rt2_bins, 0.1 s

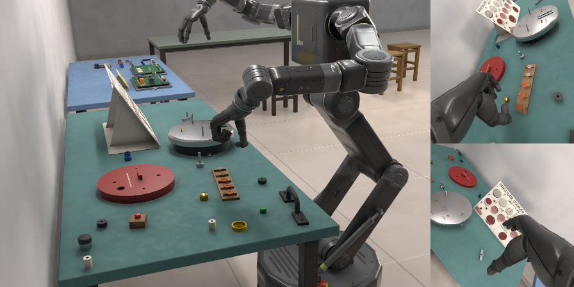R 394 -345 358, 0 0 -100, 94 34 0, 96, tips 15 -12 123, 21 106 124, 4 106 125, -13 107 122, -28 104 102. L 489 395 152, -1 0 -100, -60 80 0, 19, tips 17 -22 106, 17 -70 108, 6 -44 75, -9 -40 66, -21 -39 60. Base. Camera 840 1575 609, -24 -91 -34, -96 27 -5

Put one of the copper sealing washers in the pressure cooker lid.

0 128 128 128 128 128 128 0 128 128 128 128 128 128 128 128 128 128 128 128 128 128 128 129 128 111 128 128 120 221 128 128 128 128 128 128 128 128 128 128 128 128 128 128 128 128 128 128
